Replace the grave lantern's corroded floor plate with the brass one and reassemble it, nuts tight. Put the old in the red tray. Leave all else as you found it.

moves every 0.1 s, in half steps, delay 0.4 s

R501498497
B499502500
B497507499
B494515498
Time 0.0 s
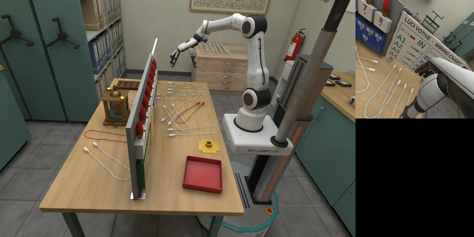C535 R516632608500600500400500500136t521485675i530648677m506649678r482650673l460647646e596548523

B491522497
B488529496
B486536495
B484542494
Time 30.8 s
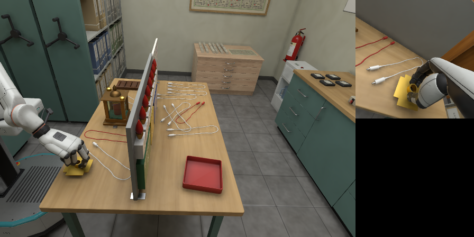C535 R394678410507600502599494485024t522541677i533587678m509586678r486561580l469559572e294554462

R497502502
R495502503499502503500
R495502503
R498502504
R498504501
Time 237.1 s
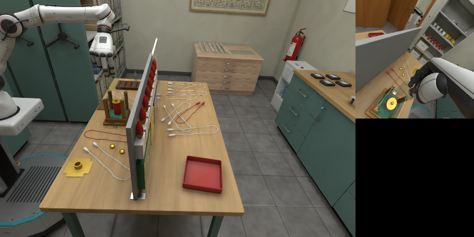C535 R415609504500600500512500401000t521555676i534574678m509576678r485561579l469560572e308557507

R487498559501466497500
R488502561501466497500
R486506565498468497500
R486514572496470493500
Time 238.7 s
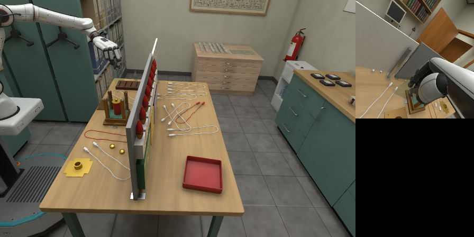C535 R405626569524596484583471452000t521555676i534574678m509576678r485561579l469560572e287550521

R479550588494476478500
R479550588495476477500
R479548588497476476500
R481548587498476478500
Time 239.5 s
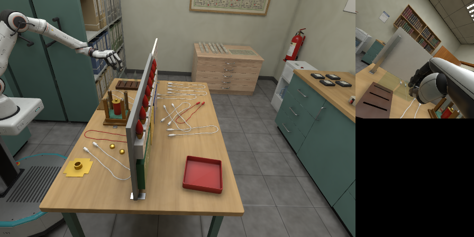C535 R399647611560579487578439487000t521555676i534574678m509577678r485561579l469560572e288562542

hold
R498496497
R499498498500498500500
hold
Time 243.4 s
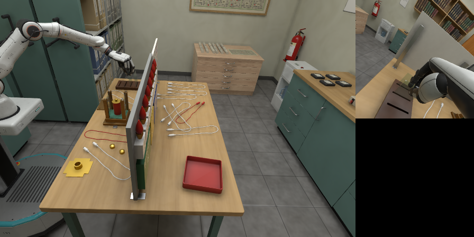C535 R413658623526597501596474493000t521555676i534574678m509577678r485561579l469560572e301572544

R499506498
R498506497
R496508498
R499496498
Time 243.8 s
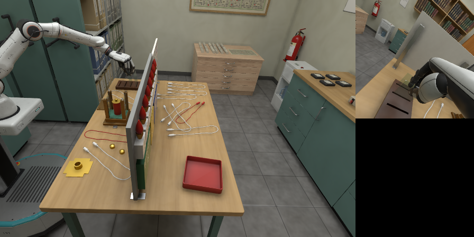C535 R414659623526597500596474494000t521555676i534574678m509577678r485561579l469560572e302572544

hold
hold
hold
hold
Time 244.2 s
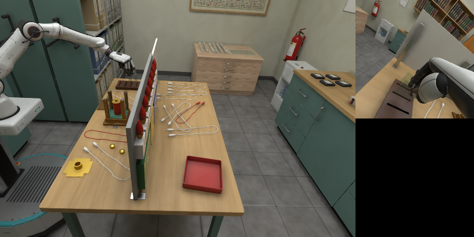C535 R414660623526597501596474493000t521555676i534574678m509577678r485561579l469560572e302572544

hold
Rt502509497i498494498m500496498
Rt501502500i500499500m500499500
Rt500499500i500501500m500501500
Rt500499500i500501500m500502500
Rt500498499i500502499m500502499
Rt500498500i500502500m500503500
R497498499501500502500t500493500i500509500m500506500r500499502l500499502
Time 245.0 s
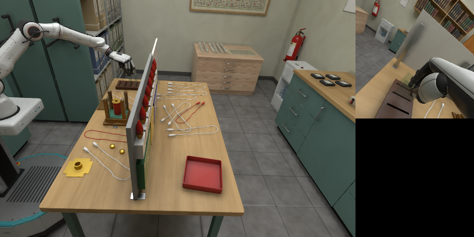C535 R414659623526597501596474493001t521554677i534575679m509577678r485561579l469560572e302572544

Rt500492500i500511500m500508500r501495505l501496504
R498498497500500500500t500494500i500508499r500497509l500498506
Rt500498500r500499506l502497506
Rr500500504l501499508
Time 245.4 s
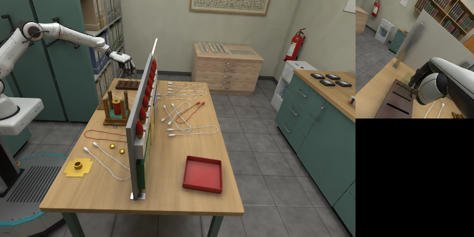C535 R414659623526597501596474494006t521552676i534578679m509580678r485561579l469560572e302572544

Rr500500503
Rr500500503
Rr500500503l501500502
Rr500500503
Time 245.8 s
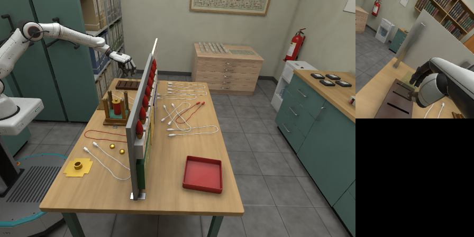C535 R414660623525597501597475494021t521545676i534587678m509587678r486558587l469556579e302572544

R499490498r500500503
R499474498
R499456491
R502442473501500502500
R505438447499500503500t500498500i500502500m500502500
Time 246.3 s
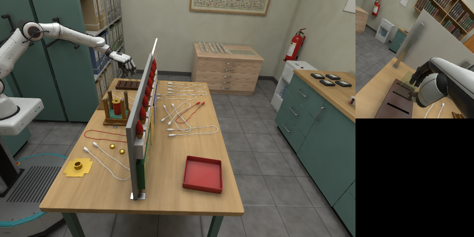C535 R414660623525597501597475494021t521545676i534587678m509587678r486557592l470555584e302572544

R509450419499498505500
R510464402500498507500
R514470396501498509500
R514470396500498507500
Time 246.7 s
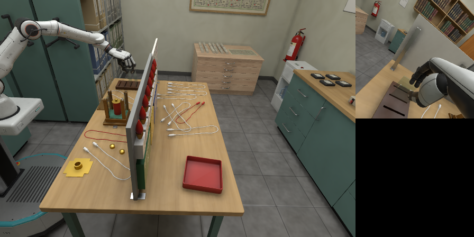C535 R414652620525597501597475493021t521545676i534587678m509587678r486557593l470555585e301569541

R512472394500500507500
R512472394500500507500
R514470396498500508500
R512470394498500508500
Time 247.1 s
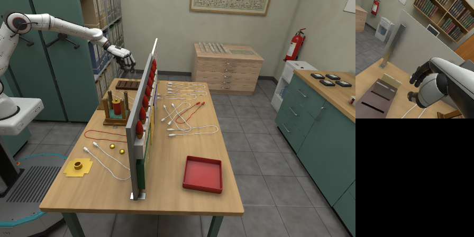C535 R417643601521598501598479495024t521543676i534589678m509589678r486557593l470555585e298559529

R512472397500498507500
R514474396500498507500
R515478395499500505500
R512486394497500507500
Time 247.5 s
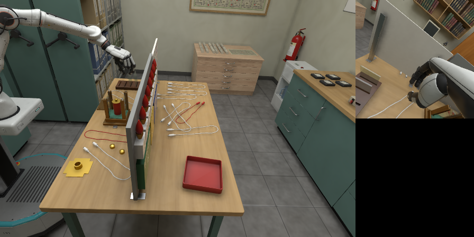C535 R420637578515599501599485496025t521543676i534589678m509589678r486557593l470555585e294552517

R512494397498498508500
R514500396500498507500
R512508394500500507500
R512516397499500505500
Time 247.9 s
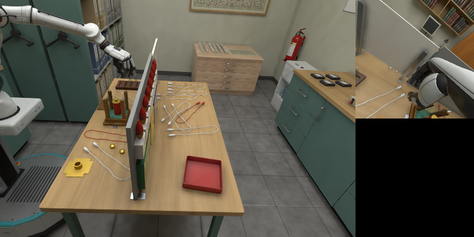C535 R423632555511599501599489497025t521543676i534589678m509589678r486557593l470555585e292548508

R512522397499500505500
R512524404499500505500
R508518429499500505500
R503510456
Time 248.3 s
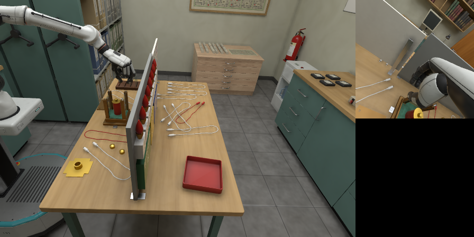C535 R426633532505600501600495499025t521543676i534589678m509589678r486557593l470555585e292548501

R499502479
R499498494
hold
hold
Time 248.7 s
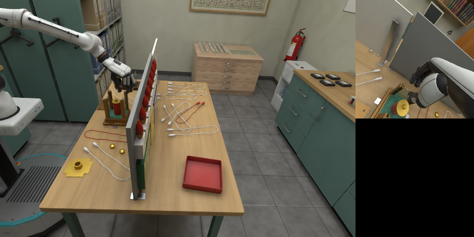C535 R428638513500600501600500500025t521543676i534589678m509589678r486557593l470555585e295549496

hold
hold
R497498499
hold
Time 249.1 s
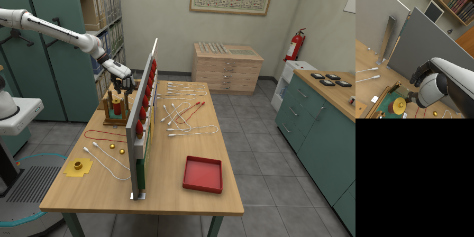C535 R428638510500600500600500499025t521543676i534589678m509589678r486557593l470555585e295549496

R497498499
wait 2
R497510499
R498522501
R500538500
R499546498
R497540499
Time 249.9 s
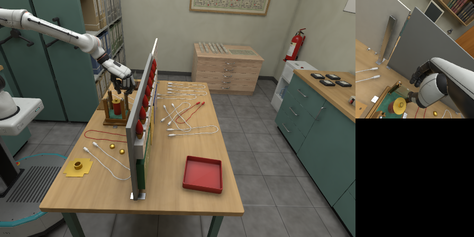C535 R428639510500600500600500499025t521543676i534589678m509589678r486557593l470555585e295549496

R497526499
R497512499
hold
hold
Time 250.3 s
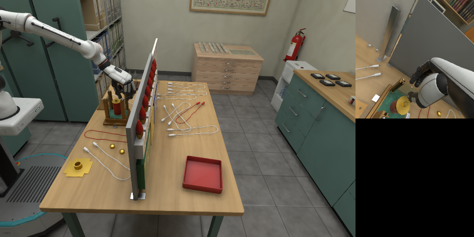C535 R429648511500600500600500499025t521543676i534589678m509589678r486557593l470555585e298550496

R499498498500498500500t500503500i500498500m500498500
Rt500505500i500496500m500495500
hold
Rt500504500i500496500m500495500
Rt500504500i500496500m500495500
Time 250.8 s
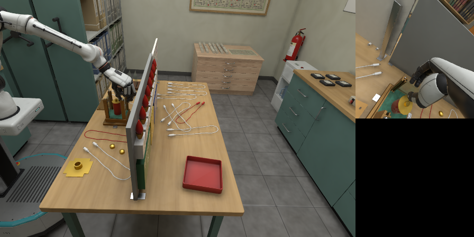C535 R428650511500600500600500499025t521543676i534589678m509589678r486557593l470555585e299550496

Rt500504500i500496500m500495500
Rt500504500i500496500m500495500
Rt500504500i500496500m500495500
Rt500504500i500496500m500495500
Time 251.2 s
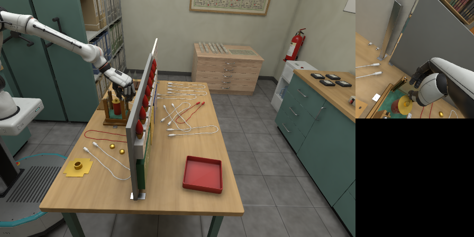C535 R429650511500600500600500500015t521548676i534585678m509584678r486557593l470555585e299550496

Rt500504500i500495500m500495500
Rt500499500i500495500m500500499
Rt500502499i499500500m500498499
Rt501508497i499499499m499496498r500500499l500500499
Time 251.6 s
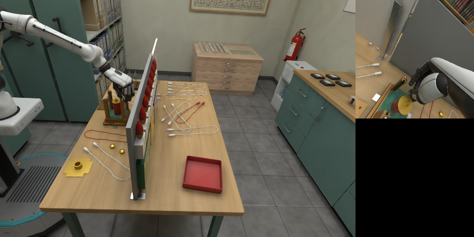C535 R429650511500600500600500500004t521553677i534580678m509578678r486557593l470555585e299550496

Rt501514496i498497498m499493498r500500496l500500496
Rt501516495i499494498m499492497l501500496
Ri499494498m499492496r500500496l501501496
Rr500500496l501501496
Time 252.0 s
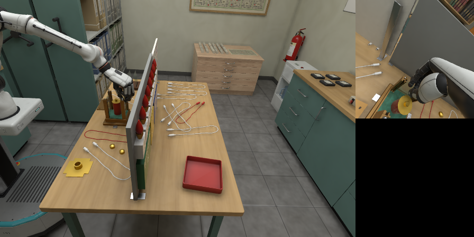C535 R429650511500600500600500500002t521553677i534576678m509576678r486557593l470555585e299550496

Rr500500496
Rr500501496l501501497
R497494499r500501496l500501497
R497478499
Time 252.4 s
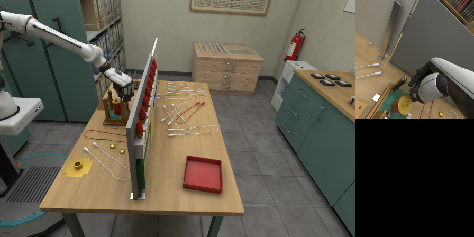C535 R429650511500600500600500500000t521555676i534576678m509576678r486557589l470556581e299550496

R499456498r499501496l500501497
R499424498
R499400498
R499386498r500502498l500501499
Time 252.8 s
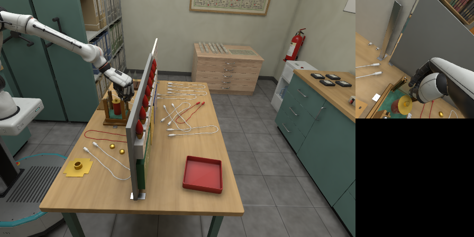C535 R429650511500600500600500500000t521555676i534576678m508576678r486558584l470557576e299550496

R497390499
R496396505500500500500
R492406517501500497500
R480438545499500491500
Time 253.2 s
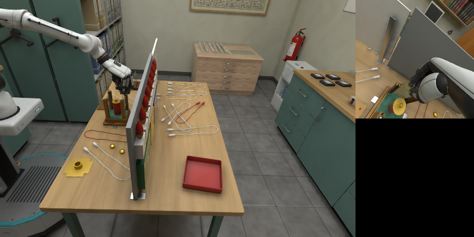C535 R429635511500600500600500500000t521555676i534576678m508576678r486558581l470558573e295548496

R468470574499500487500
R459494593498500482500
R456502600497500480500
R453506604497500480500
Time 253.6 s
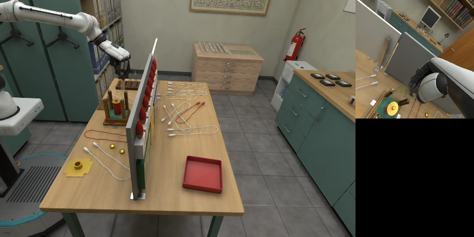C535 R428613512501600500600499500000t521555676i534576678m508575678r486560580l469559573e291547496

R455506603500498481500
R455506603500498481500
R456506600500500481500
R456506600500500481500
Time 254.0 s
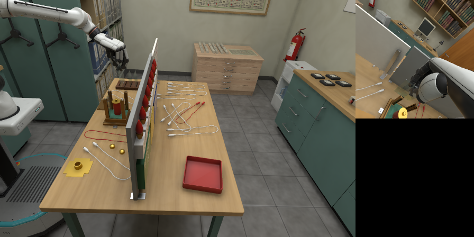C535 R421610531514599499599486500000t521555676i534576678m508575678r486560580l469559573e280543498

R456506600500498481500
R457506602500498481500
R456508600500498481500
R457506602499498479500
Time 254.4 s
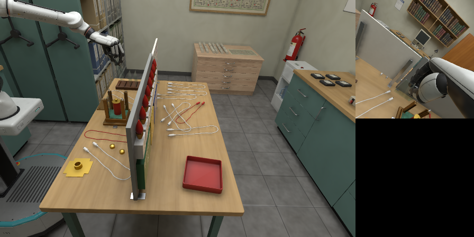C535 R412611554529596497596471500000t521555676i534576678m508575678r486560580l469559573e273542500

R457508599499500479500
R458512596498500482500
R460516592500498484500
R463526586500498484500
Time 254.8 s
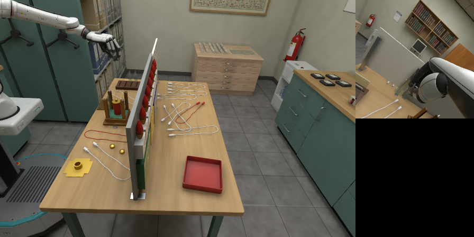C535 R404613577543590497590457501000t521555676i534576678m508575678r486560580l469559573e272543505

R467540576500498484500
R472554566499500487500
R476566557500500488500
R479580546501498490500
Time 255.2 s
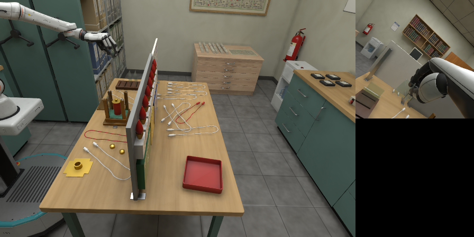C535 R395615598556583496583444501000t521555676i534576678m508575678r486560580l469559573e275545516

R482590537500498493500
R486596530500500493500
R486596527
R489578521500498496500
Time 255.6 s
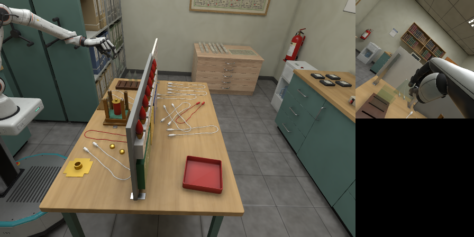C535 R389626614564576495576436502000t521556676i534576678m508575678r486560580l469559573e279552530

R493548511
R496522505t500514495i498494497r499501499
hold
hold
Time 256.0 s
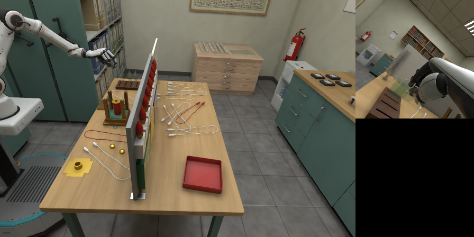C535 R386647622568573495573432502000t521556676i534576678m508575678r486560580l469559573e283561544

hold
hold
hold
hold
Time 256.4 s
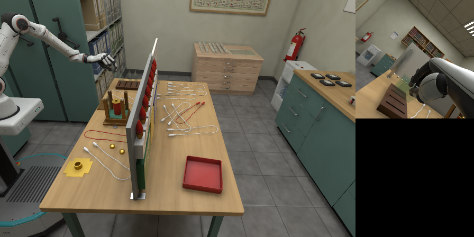C535 R386654624569572496572431503000t521556676i533577677m508576678r485561579l469559573e284565548

R500498496
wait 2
R499496498
hold
R502504499498500501500
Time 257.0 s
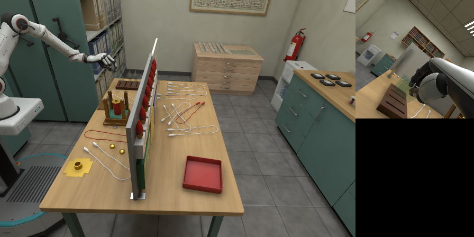C535 R386654624569572496572431503000t521556676i533577677m508576678r485561579l469559573e284565548

R509518499495500503500
R513526499
R511522498498500501500
R505514497
R503506498
R503504501502498499500
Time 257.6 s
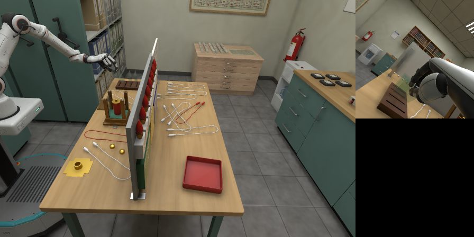C535 R387656624568573494573432504000t521556676i533577677m508576678r485561579l469559573e285566549

R502504503503498501500t499513496i499493498r500501500
R504502500504496502500
R506498494507496503500
R511494491506496510500
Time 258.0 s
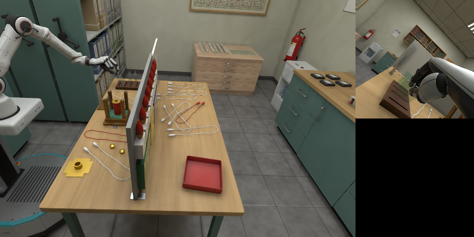C535 R389660624568573493573432505000t521556676i533577677m508576678r485561579l469559573e286568550

R521488492502498522500
R529484494500502531500
R533482496500502535500
R536484494500500538500
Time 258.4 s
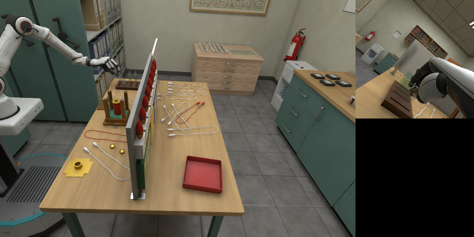C535 R390661624567574497574433504000t521556676i533576678m508575678r486561579l469559573e287568549

R537486496500498538500
R533490496501498532500
R525494499500500523500
R515496498501500513500
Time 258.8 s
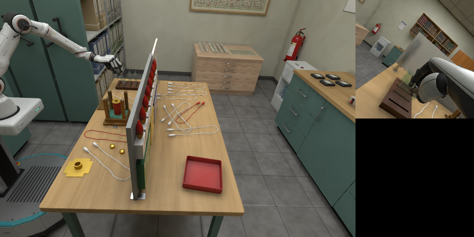C535 R395659624550586498586450503000t520556676i533576678m508575678r486561579l469559573e289564544

R506496499501500506500
hold
hold
hold
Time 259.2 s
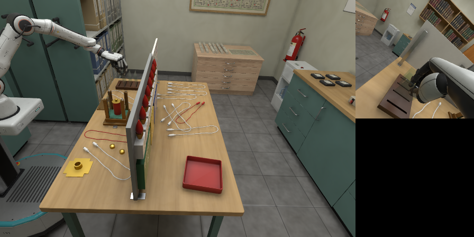C535 R401658623528596498596472504000t520556676i533576678m508575678r486561579l469559573e295565542

R499498498
R501500497
R502504496
R501506497501500502500
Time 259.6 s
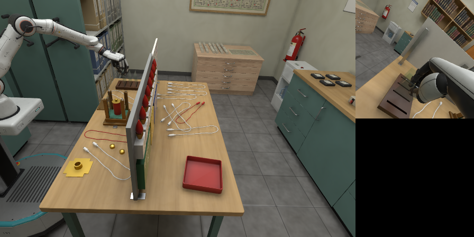C535 R402658623525597498597475504000t520556676i533576678m508575678r486561579l469559573e296566541

R499506498
R499496498
hold
R499498498
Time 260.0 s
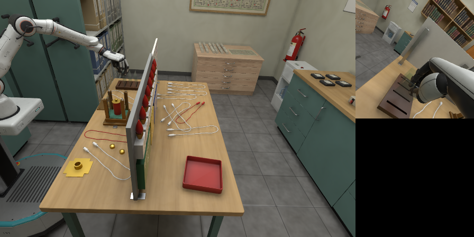C535 R402659623525597498597475504000t520556676i533576678m508575678r486561579l469559573e296566542

hold
hold
hold
Rt500512496
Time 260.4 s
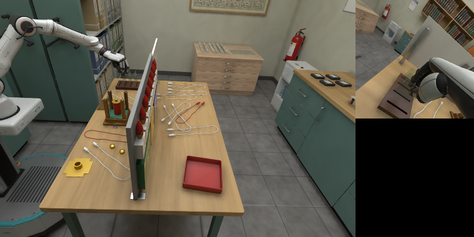C535 R403659623524597499597476504000t520556676i533576678m508575678r486561579l469559573e296566542

Rt500506498i499497498m500496498
Rt500499500i500501500m500501500
hold
Rt500499500i500502500m500502500
Rt500498500i500502500m500502500
Rt500497500i500503500m500503500
Rt500492500i500508500m500509500r500500504l500500503
Rt501493500r500499506l500499505
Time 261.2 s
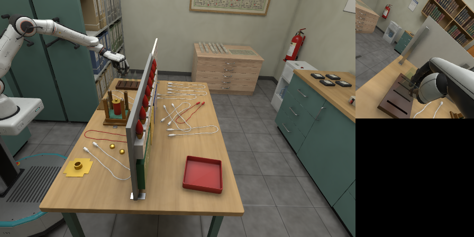C535 R403659623524597499597476504002t520554677i533578678m508577678r486561579l469559573e296566542

Rr501495507l501497508
Rt501499500r500497508l501498505
Rr500500505l500500504
Rr499501505l500500502
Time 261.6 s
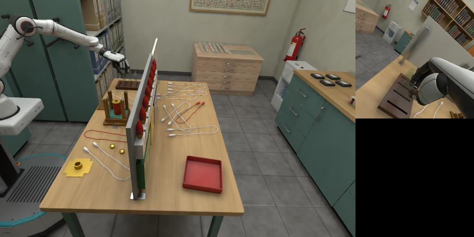C535 R403659623524597499597476504014t520548677i533584678m508583678r486561582l469559574e296566542

Rr500500503l500500502
hold
Rr500499502l501500502
Rl501499501
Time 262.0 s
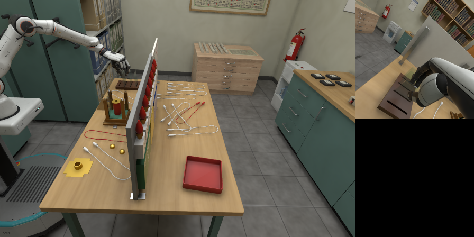C535 R403659623524597499597476504020t521546677i533587678m508587678r486558590l469557581e296566542

Rl501499501
R499486498l501499501
R499468498
R498448485
R499436463501500502500t500499500i500501500m501501499
R501442436500500504500t500498500i500502500m501502499
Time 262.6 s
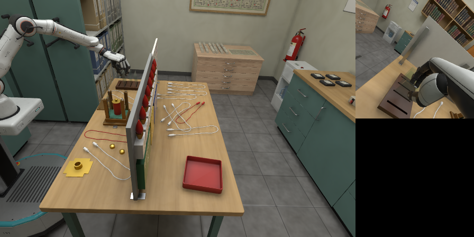C535 R403659623524597499597476504020t521546677i533587678m508587678r486557594l470556584e296566542

R502458412500500507500m500502500
R500470397500502507500
R501470391500502507500
R502470396500502507500
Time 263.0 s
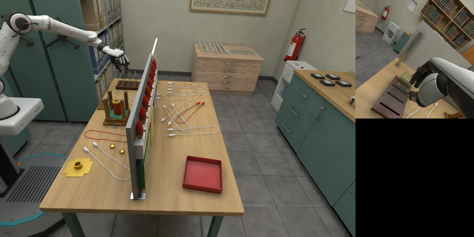C535 R403648618524597499597476504020t521546677i533587678m509587678r486557594l470555585e294562537

R502470396500502507500
R502472396500502507500
R501472394500502507500
R501472394500502507500
